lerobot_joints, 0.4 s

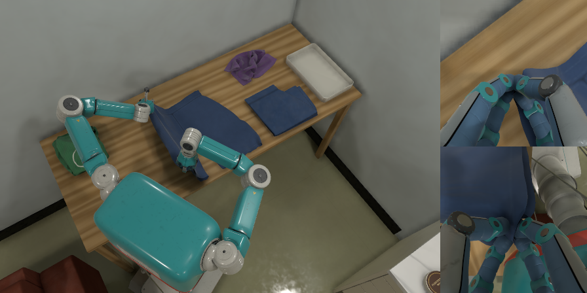R joints 93 11 -54 96 98 -102 -93, 292 81 980, -17 9 -98, -94 -32 13, 7, tips 0 -14 119, 5 0 122, 0 7 124, -9 0 122. L joints 99 89 -109 123 -135 70 49, 498 464 912, 57 44 -69, 81 -45 37, 0, tips 0 6 122, 3 0 125, 0 -6 125, -10 0 119. Torso joints 362. Base. Camera -159 -381 2351, 40 25 -88, 54 -84 0
{"right_j1.pos": 93.3, "right_j2.pos": 10.8, "right_j3.pos": -53.9, "right_j4.pos": 95.9, "right_j5.pos": 98.5, "right_j6.pos": -101.7, "right_j7.pos": -93.4, "right_grip.pos": 6, "right_thumb_x.pos": 0.0, "right_thumb_y.pos": -13.6, "right_thumb_z.pos": 118.9, "right_index_x.pos": 4.9, "right_index_y.pos": 0.0, "right_index_z.pos": 122.0, "right_middle_x.pos": 0.0, "right_middle_y.pos": 6.8, "right_middle_z.pos": 123.7, "right_ring_x.pos": -9.4, "right_ring_y.pos": 0.0, "right_ring_z.pos": 121.9, "left_j1.pos": 98.7, "left_j2.pos": 88.5, "left_j3.pos": -109.4, "left_j4.pos": 122.9, "left_j5.pos": -134.8, "left_j6.pos": 70.0, "left_j7.pos": 49.0, "left_grip.pos": 0, "left_thumb_x.pos": 0.0, "left_thumb_y.pos": 5.6, "left_thumb_z.pos": 121.9, "left_index_x.pos": 3.5, "left_index_y.pos": 0.0, "left_index_z.pos": 124.7, "left_middle_x.pos": 0.0, "left_middle_y.pos": -5.9, "left_middle_z.pos": 125.2, "left_ring_x.pos": -10.1, "left_ring_y.pos": 0.0, "left_ring_z.pos": 119.1, "t1.pos": 361.5, "forward.pos": 0.0, "left.pos": 0.0, "turn_left.pos": 0.0}

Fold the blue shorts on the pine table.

{"right_j1.pos": 93.3, "right_j2.pos": 10.6, "right_j3.pos": -53.9, "right_j4.pos": 95.6, "right_j5.pos": 98.5, "right_j6.pos": -101.8, "right_j7.pos": -94.0, "right_grip.pos": 0, "right_thumb_x.pos": 0.0, "right_thumb_y.pos": 9.9, "right_thumb_z.pos": 101.1, "right_index_x.pos": -33.5, "right_index_y.pos": 0.0, "right_index_z.pos": 76.5, "right_middle_x.pos": 0.0, "right_middle_y.pos": -35.4, "right_middle_z.pos": 73.3, "right_ring_x.pos": 30.9, "right_ring_y.pos": 0.0, "right_ring_z.pos": 78.4, "left_j1.pos": 98.5, "left_j2.pos": 88.7, "left_j3.pos": -109.4, "left_j4.pos": 122.9, "left_j5.pos": -134.8, "left_j6.pos": 70.2, "left_j7.pos": 49.2, "left_grip.pos": 0, "left_thumb_x.pos": 0.0, "left_thumb_y.pos": -24.7, "left_thumb_z.pos": 94.3, "left_index_x.pos": -40.3, "left_index_y.pos": 0.0, "left_index_z.pos": 71.4, "left_middle_x.pos": 0.0, "left_middle_y.pos": 37.5, "left_middle_z.pos": 71.4, "left_ring_x.pos": 25.2, "left_ring_y.pos": 0.0, "left_ring_z.pos": 84.7, "t1.pos": 361.5, "forward.pos": -0.9, "left.pos": 0.0, "turn_left.pos": 0.0}
